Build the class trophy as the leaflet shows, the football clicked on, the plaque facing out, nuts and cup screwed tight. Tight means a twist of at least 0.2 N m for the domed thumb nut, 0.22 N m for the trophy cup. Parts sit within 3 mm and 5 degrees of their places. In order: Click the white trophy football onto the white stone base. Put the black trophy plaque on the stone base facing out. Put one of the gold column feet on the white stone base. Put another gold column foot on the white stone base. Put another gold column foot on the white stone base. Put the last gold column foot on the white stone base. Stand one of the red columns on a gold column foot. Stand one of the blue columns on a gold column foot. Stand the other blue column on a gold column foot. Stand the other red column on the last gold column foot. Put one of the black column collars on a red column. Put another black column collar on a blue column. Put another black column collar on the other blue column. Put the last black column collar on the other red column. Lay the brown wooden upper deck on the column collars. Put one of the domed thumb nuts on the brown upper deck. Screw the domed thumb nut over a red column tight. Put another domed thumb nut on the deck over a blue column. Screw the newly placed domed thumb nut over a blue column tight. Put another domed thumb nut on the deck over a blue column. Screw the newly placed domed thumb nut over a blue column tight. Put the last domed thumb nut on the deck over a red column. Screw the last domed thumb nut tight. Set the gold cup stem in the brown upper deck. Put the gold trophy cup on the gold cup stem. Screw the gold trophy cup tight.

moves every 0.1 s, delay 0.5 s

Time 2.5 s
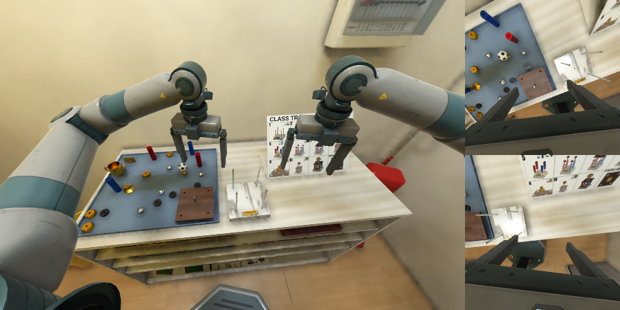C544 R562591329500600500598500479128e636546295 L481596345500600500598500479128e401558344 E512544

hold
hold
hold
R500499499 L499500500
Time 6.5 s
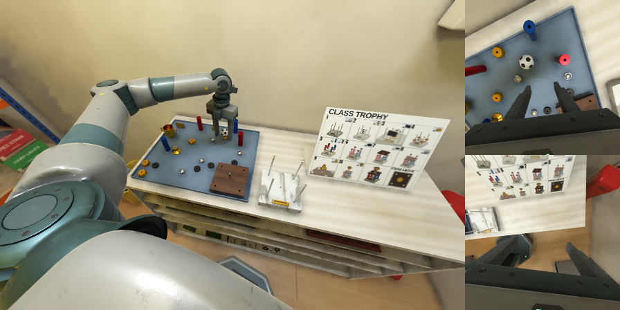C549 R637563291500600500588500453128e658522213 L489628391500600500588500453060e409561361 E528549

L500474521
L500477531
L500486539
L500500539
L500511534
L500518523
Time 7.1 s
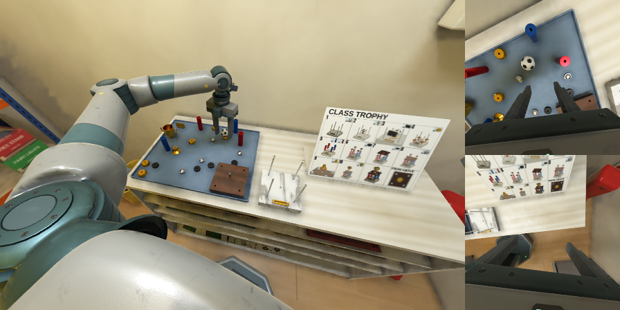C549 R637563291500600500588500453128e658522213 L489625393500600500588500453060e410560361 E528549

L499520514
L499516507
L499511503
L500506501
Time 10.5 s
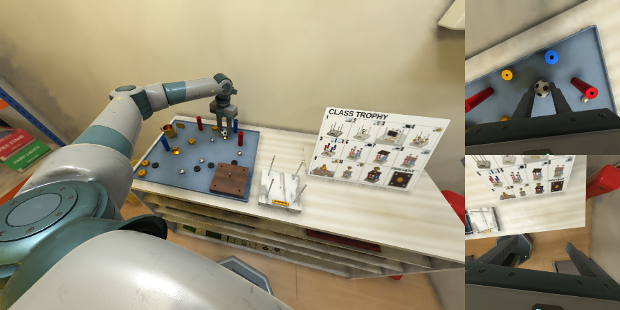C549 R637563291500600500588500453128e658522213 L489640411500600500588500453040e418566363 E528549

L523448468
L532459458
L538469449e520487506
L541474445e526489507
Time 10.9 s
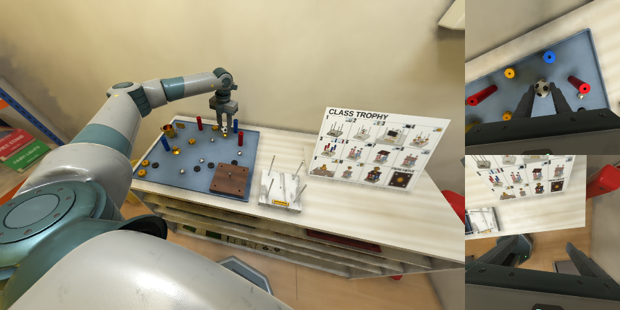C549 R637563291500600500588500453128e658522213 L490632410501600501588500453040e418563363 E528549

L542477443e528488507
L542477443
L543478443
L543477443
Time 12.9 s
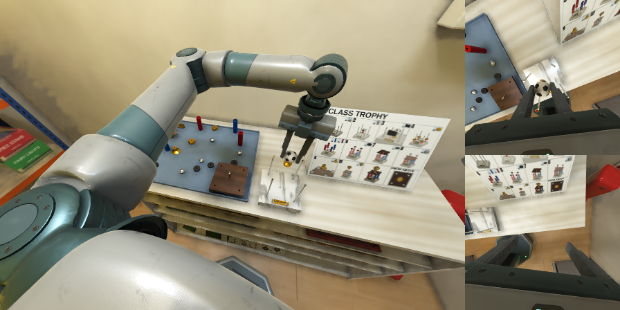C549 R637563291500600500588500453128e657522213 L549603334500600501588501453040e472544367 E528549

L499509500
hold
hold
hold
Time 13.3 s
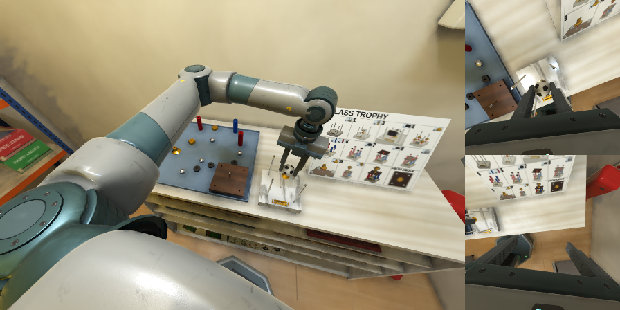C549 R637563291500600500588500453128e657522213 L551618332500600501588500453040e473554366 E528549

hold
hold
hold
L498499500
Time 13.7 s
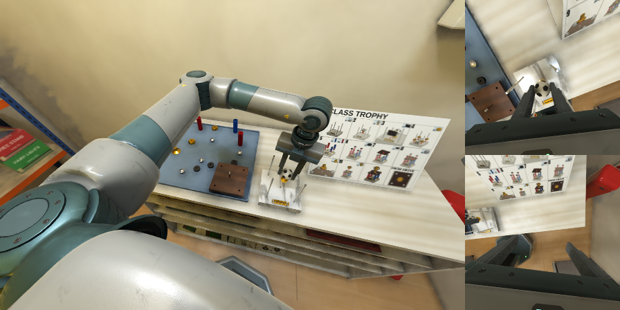C549 R637563291500600500588500453128e657522213 L551623332500600501588500453040e473557366 E528549

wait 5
L497503495
L495508492
L494513490
L494514491499500500500
L496514493
L497513496
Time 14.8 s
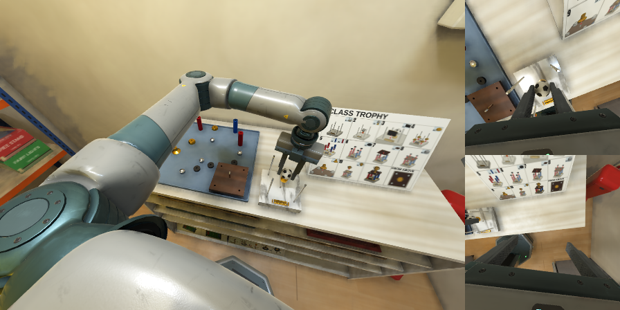C549 R637563291500600500588500453128e657522213 L551623333500600501588500453040e473557366 E528549

L498513498
L499512499
L499511500
L499510500
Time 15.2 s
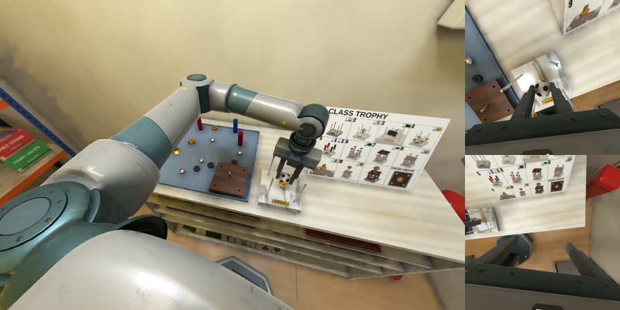C549 R637563291500600500588500453128e657522213 L549627330500600500588500453040e473559366 E528549

L499507499
hold
hold
hold
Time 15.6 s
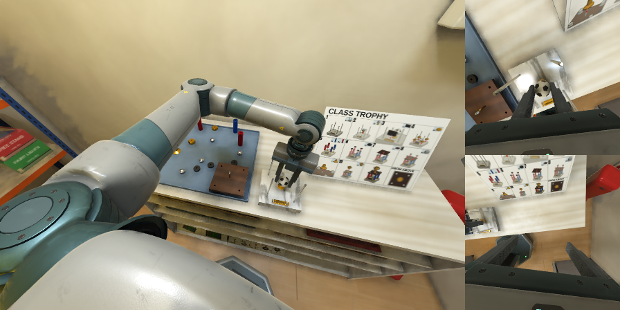C549 R637563291500600500588500453128e657522213 L549632329500600500588500453040e472563366 E528549

L499502500
L499500500
L499499500
L499497500
hold
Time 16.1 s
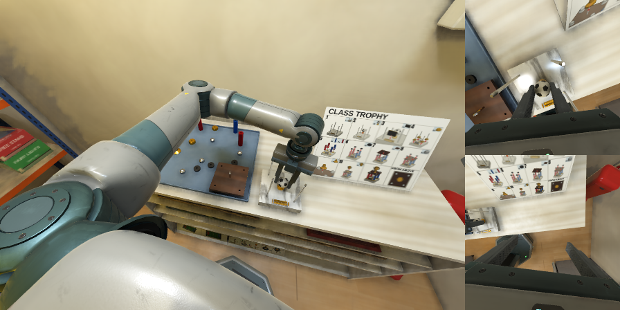C549 R637563291500600500588500453128e658522213 L549633329500600500588500453040e473563366 E528549

hold
hold
hold
hold
L499499499
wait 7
L499499500500500500514
L499499500500500500512
hold
hold
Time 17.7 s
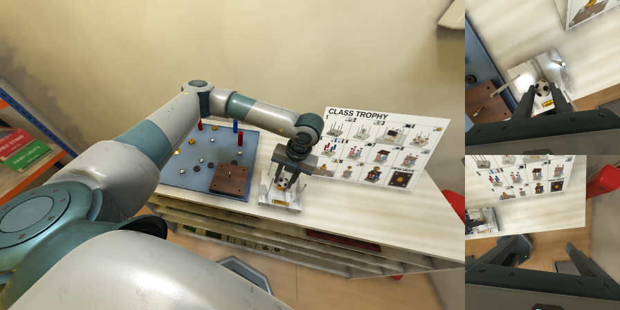C549 R637563291500600500588500453128e657522213 L549632329500600500588500453040e472563366 E528549

hold
hold
L499492499
L499482499
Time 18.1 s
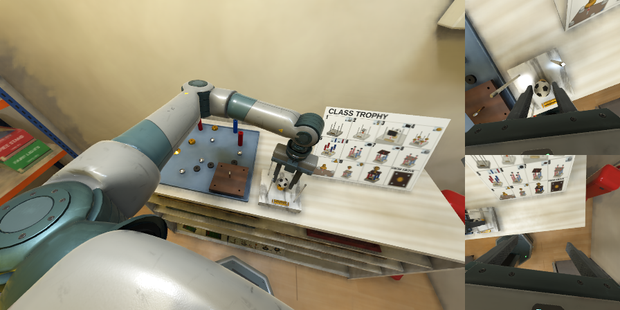C549 R637563291500600500588500453128e657522213 L549632329500600500588500453052e472563366 E528549

L499465499
L499451500
L497439501500499499500
L491435505500497500500
L479444515500492500500
L465459527500486500500
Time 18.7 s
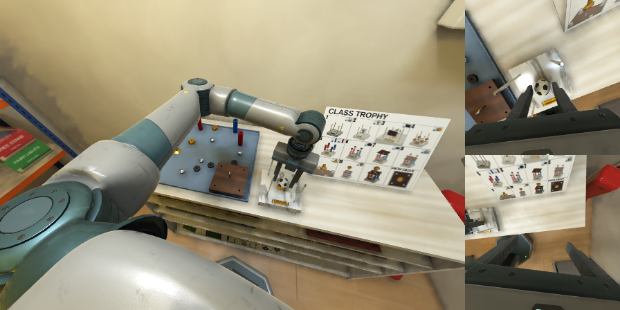C549 R637563291500600500588500453128e657522213 L549629329500600500588500453052e472562366 E528549

L452478537500481500500
L445490544500478500500
L441499547500476500500e429501503
L440503547500476500468e430503499
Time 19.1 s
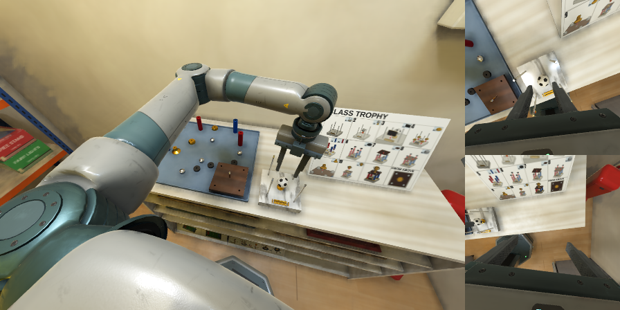C549 R637563291500600500588500453128e657522213 L548611330500600500589500454052e471552367 E528549

L440507547500475501500e430505496
L440509547500476501500e434508493
Re500500502 L441511548500475501500e437508489
L441511548500476500500e441508487
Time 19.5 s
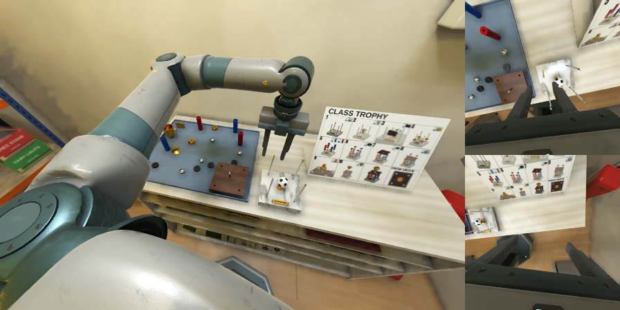C549 R637563291500600500588500453128e658522213 L533603342501600500596499473052e456546369 E528549

L440512548500475500500e444509485
L440510548500475500500e447506483
L440511547501475500500
L441511547501476501500
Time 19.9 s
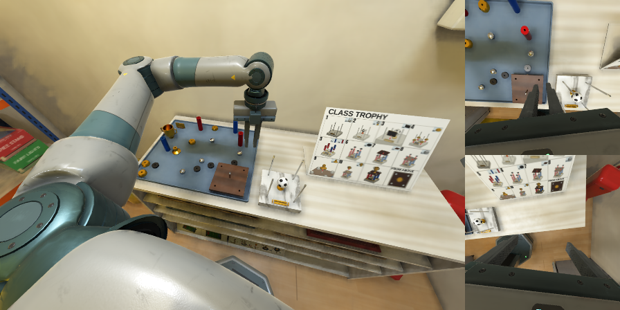C549 R637564291500600500588500453128e658522213 L515607358501600500600499501020e433548368 E528549

L441511547501476501500
L441511547500476500500
L441511547500475500500
L441511547501475500500
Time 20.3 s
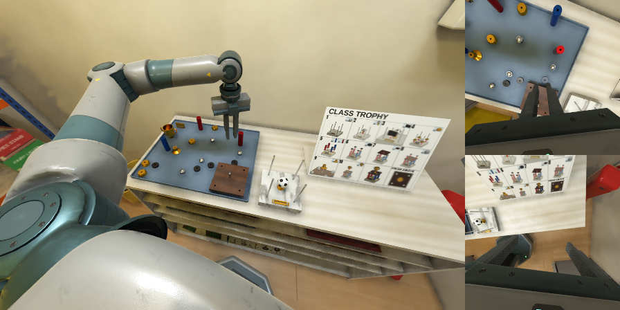C549 R637563291500600500588500453128e658522213 L496610373501600499596500528020e414550363 E528549

L441511547501475501500
L441511547501476501500e482501489
L441511548501476501500e487499492
L441510548501476500500
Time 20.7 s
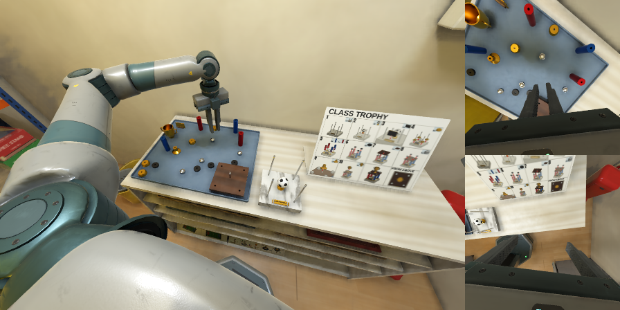C549 R637563291500600500588500453128e658522213 L478614389501600499585500553020e400552357 E528549

L441510548501476500500
L441510547501475500500
L442511546501476501500
L445512545501477501500
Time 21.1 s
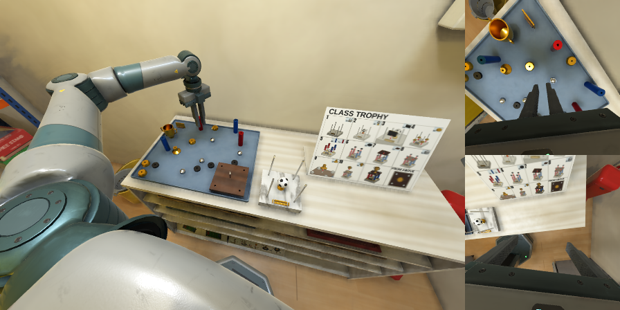C549 R637563291500600500588500453128e658522213 L459618404500600499567500574020e392553353 E528549

L453517539501480501500
L462522531501484501500
L475527521501489501500
L486528512
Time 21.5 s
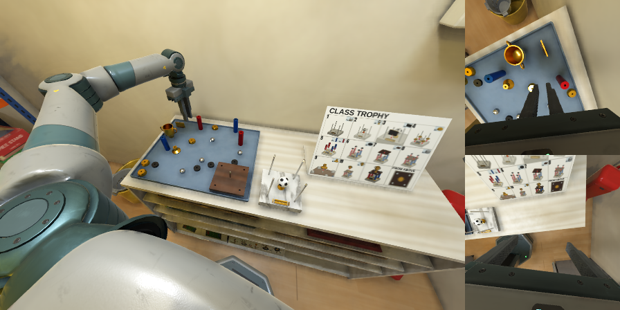C549 R637562291500600500588500453128e658521213 L440620420501600499545500589020e389553351 E528549

L494523505
L498517501501499500500
hold
hold
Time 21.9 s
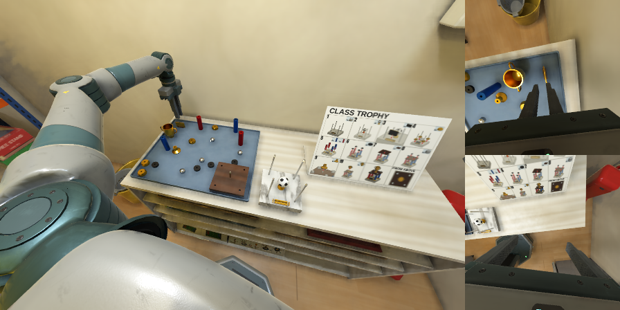C549 R637562291500600500588500453128e658521213 L425626432501600499525501597020e393555353 E528549

hold
hold
L501499499
hold
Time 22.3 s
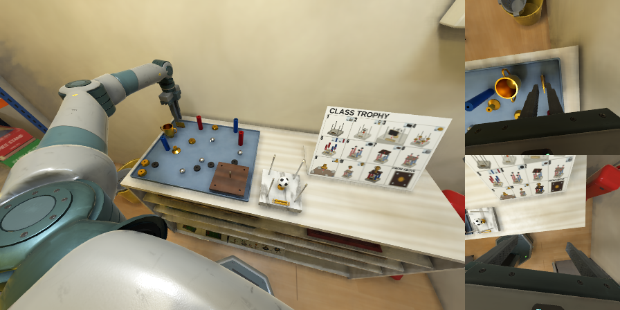C549 R637562291500600500588500453128e658521213 L422634434500600499521501598020e395558354 E528549

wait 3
L501498498
hold
L501498498
hold
hold
L500506499
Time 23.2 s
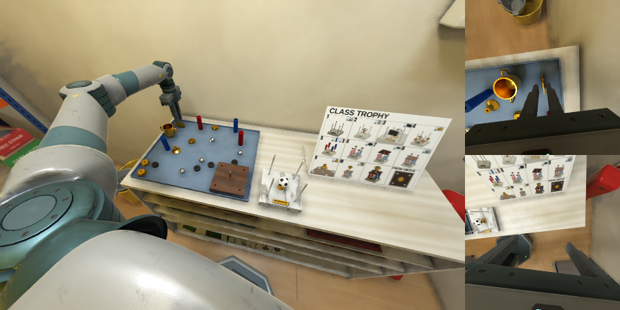C549 R637562291500600500588500453128e658521213 L423635434501600500521500598020e395559354 E528549

L499513500
L499519500500501500500
L498519501
L499514500
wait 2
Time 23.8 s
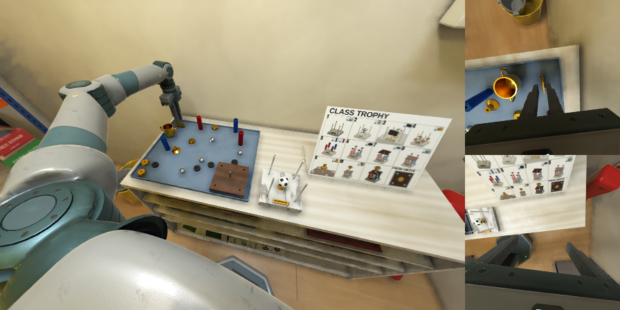C549 R637562291500600500588500453128e658521213 L423635434501600500521500598020e395559354 E528549

hold
L500499499501500500480
hold
hold
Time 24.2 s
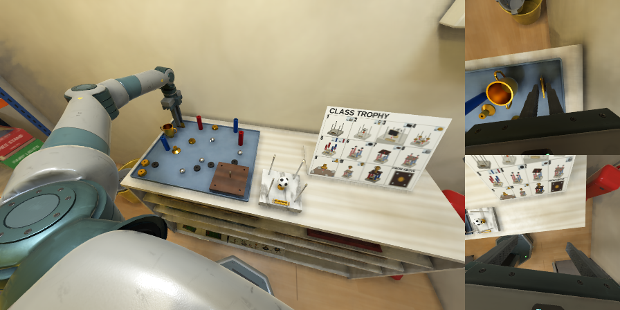C549 R637562291500600500588500453128e658521213 L422641434501600499522500598020e396561354 E528549

hold
hold
hold
L500492499
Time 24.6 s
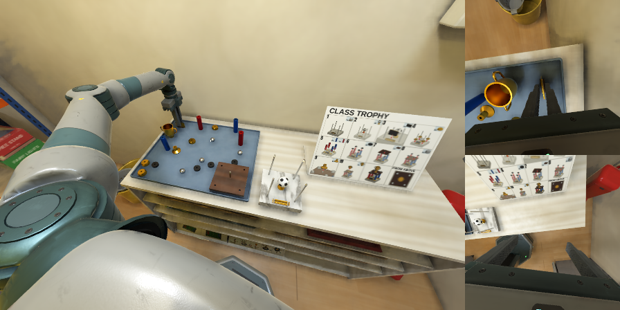C549 R637562291500600500588500453128e658521213 L422642435501600500522500598003e396562354 E528549

L500484498
L503468496500502500500
L508457491500506500500
L519456479500514500500
L532463467500523501500e487484493
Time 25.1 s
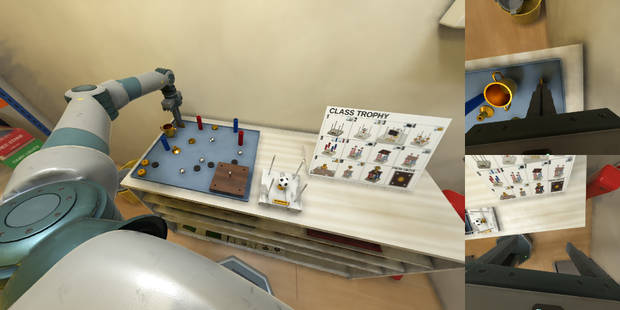C549 R637562291500600500588500453128e658521213 L422642435501600500522499598003e395562354 E528549

L542473457500530501500e487486493
L548479451499535500500e489489493
L551483447499537500500e494496496
L552485446498538500500e497497498
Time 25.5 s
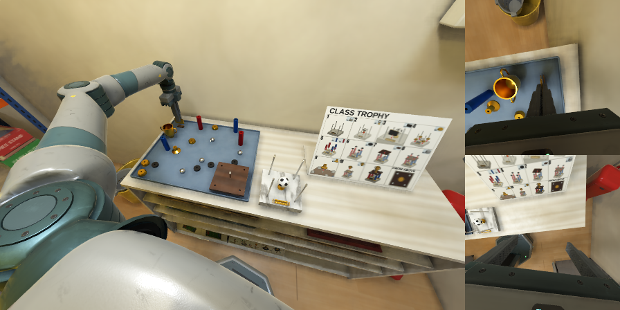C549 R637562291500600500588500453128e658521213 L424632433501600501525499597003e394559353 E528549

L553486446499538500500
L553486446499538500500
L553485446499539500500
L554485446499539500500
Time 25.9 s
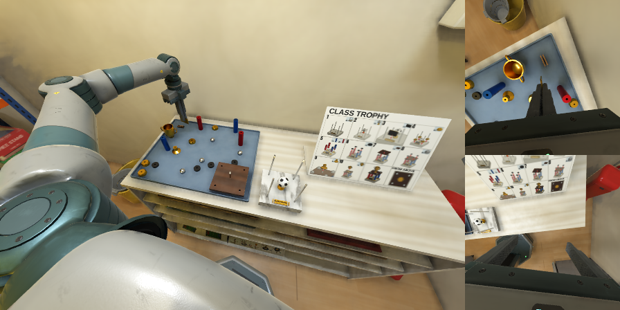C549 R637563291500600500588500453128e658521213 L437624421500600501555499584003e388554350 E528549

L554485446499539500500
L554486446499539500500
L553486446499538500500e528494517
L553486446498538500500
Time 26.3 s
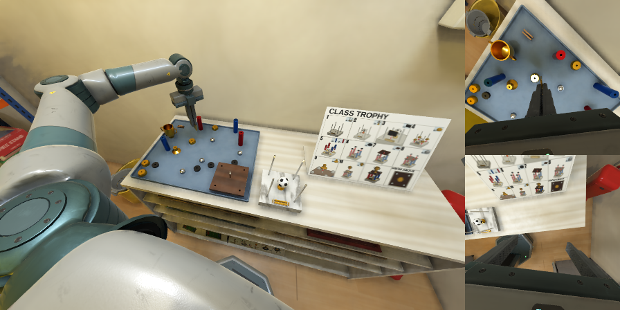C549 R637563291500600500588500453128e658522213 L454620404499600501584500554003e387553349 E528549

L553485447499538500500
L553485447499538500500
L553486447499538500500
L552486447499538500500e550493520
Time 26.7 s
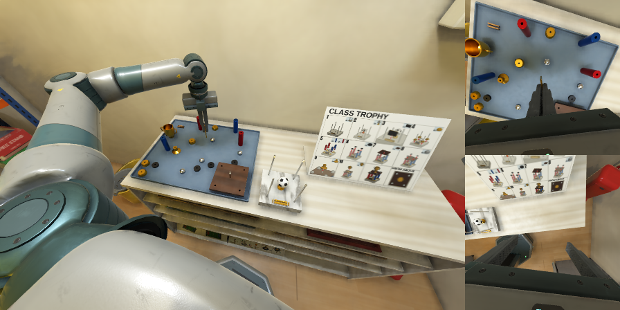C549 R637563291500600500588500453128e658522213 L471615387500600501599500514003e392553353 E528549

L552486447499538500500e554493520
L552485446499538499500e558491517
L552485446499538499500e562492516
L551486446499538500500e568490513
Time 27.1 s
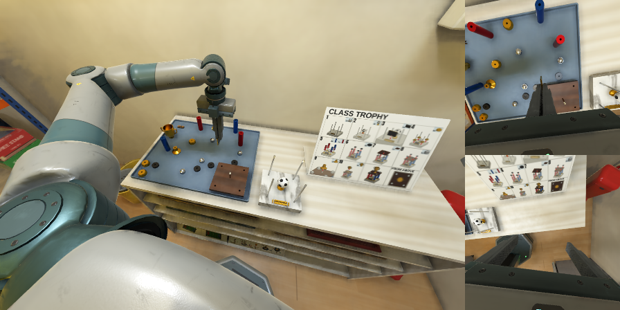C549 R637563291500600500588500453128e658522213 L488611371500600501596501472003e402551359 E528549

L552485448500538500500
L551486447500538500500
L552485447500538499500
L551485447500538499500
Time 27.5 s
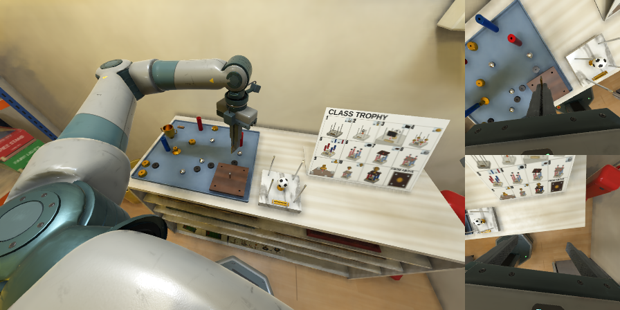C549 R637563291500600500588500453128e658521213 L505607354500600501576500435003e419549365 E528549

L551486447499538500500
L550490448499537500500e574493490
L546504453500534500500
L539521460500529499500
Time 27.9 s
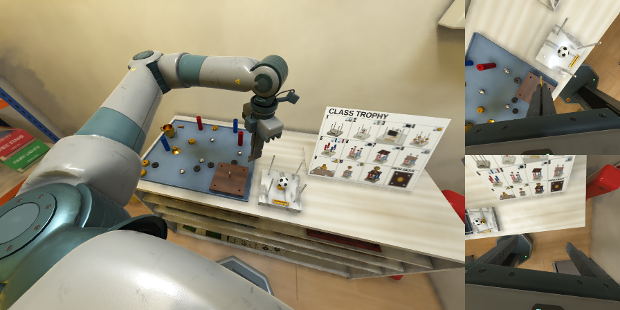C549 R637563291500600500588500453128e658522213 L522602337500600501542501409003e441545369 E528549

L526542473500520499500
L513555485
L504558493
L500555497
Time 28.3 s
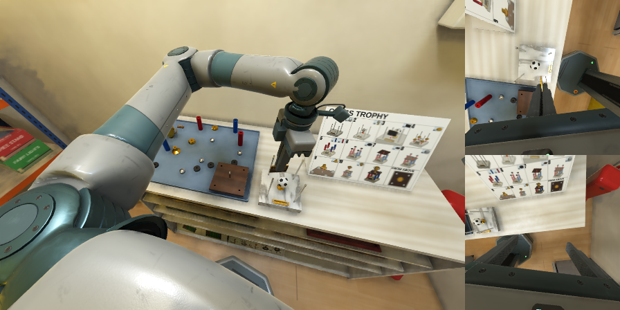C549 R637563291500600500588500453128e657522213 L540599319499600500496500400003e472542366 E528549

L499546498
L499537499
L499526500
L499518500
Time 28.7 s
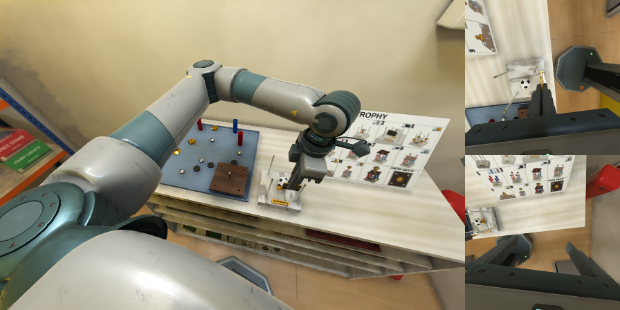C549 R637563291500600500588500453128e657522213 L547611312499600500479500402003e480549364 E528549

L499509500
hold
hold
hold
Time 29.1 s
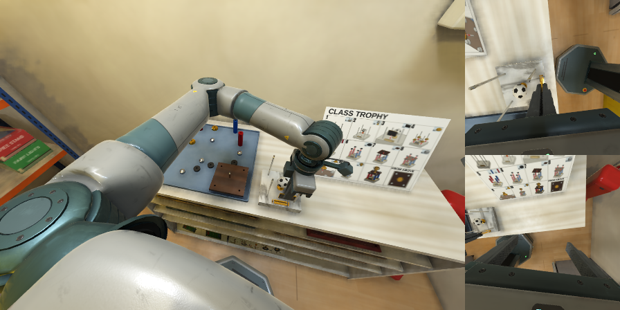C549 R637563291500600500588500453128e657522213 L547626312500600500479500402003e481560364 E528549

hold
hold
hold
L497500500
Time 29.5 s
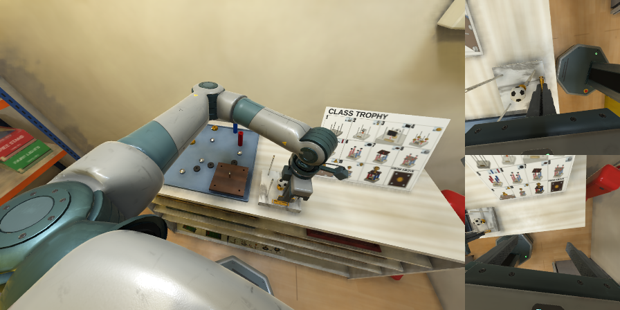C549 R637563291500600500588500453128e657522213 L547630312500600500479500402003e480564364 E528549

hold
hold
L498499500
hold
hold
L499499500
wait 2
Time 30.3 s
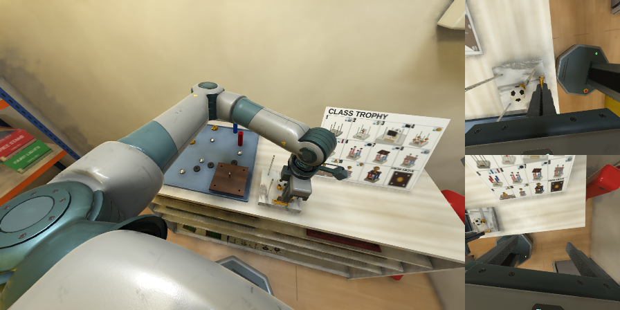C549 R637563291500600500588500453128e657522213 L547630312500600500479500402003e480564364 E528549

L497501501499501497500
L494503501499501495500
L493505502499500494500
L494507501499500495500
L496507500
L498508500
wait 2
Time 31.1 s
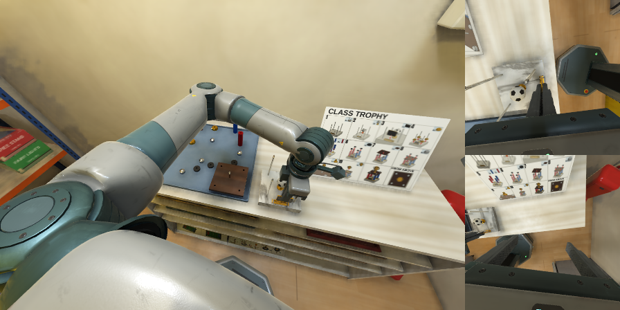C549 R637563291500600500588500453128e657522213 L546630312502600500478500402003e478564364 E528549

L499500500500500499500
hold
hold
hold
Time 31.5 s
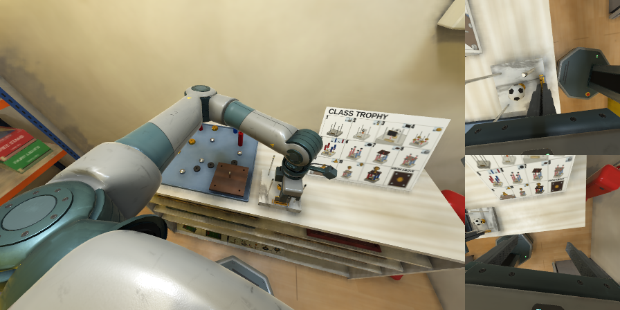C549 R637563291500600500588500453128e658522213 L545633313506600499478500402003e474567365 E528549

L497499500
L496499500
L495500500
hold
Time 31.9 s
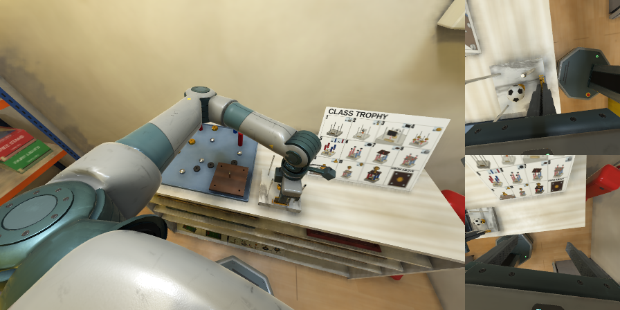C549 R637563291500600500588500453128e657522213 L545634313507600499478500402003e473568365 E528549

L498501500500500502500
L499501500501500504500
L499503500501500506500
L500504499502500506500
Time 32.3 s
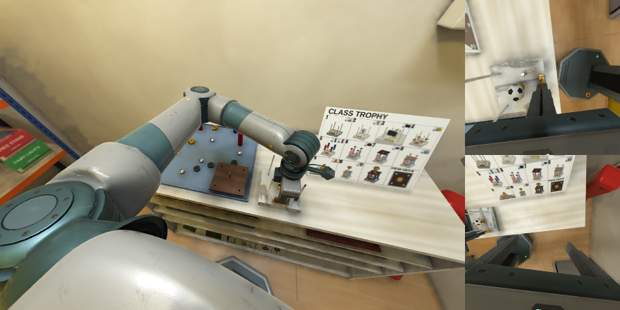C549 R637563291500600500588500453128e657522213 L545634313507600499478500402003e472568365 E528549

L500504499
L500504499
hold
hold
